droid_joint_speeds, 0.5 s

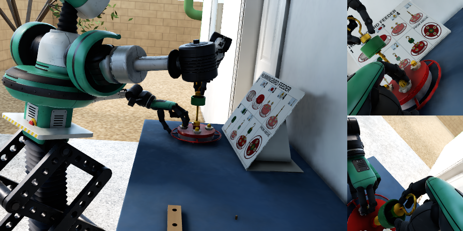R joints 130 75 -113 109 119 -61 -31, 479 -242 195, 1 2 -100, 51 86 2, 27, tips 15 26 124, 24 67 125, 6 67 125, -10 39 64, -21 39 58. L joints 46 20 -66 110 25 -38 19, 429 -178 39, 26 -45 -86, -41 75 -52, 57, tips 16 -13 124, 24 -84 125, 7 -87 125, -10 -43 56, -22 -42 51. Torso joints 215. Base. Camera -546 -1076 463, 70 66 -27, 70 -71 7

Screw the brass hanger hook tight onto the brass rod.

[-0.37, -0.76, 0.18, -0.98, 0.64, -1.23, -2.10, 0.73, 0.000, 0.000, 0.000, 0.000, 0.000, 0.000, 0.000, 0.000, 0.000, 0.000, 0.002, 0.001, 0.000, 0.000, 0.000, 0.00, 0.00, 0.00, 0.00, 0.00, 0.01, 0.00, 0.56, -0.002, 0.000, -0.002, 0.000, 0.000, 0.000, 0.000, 0.000, 0.000, 0.000, 0.000, 0.000, 0.000, 0.000, 0.000, 0.002, 0.000, 0.000, 0.000]
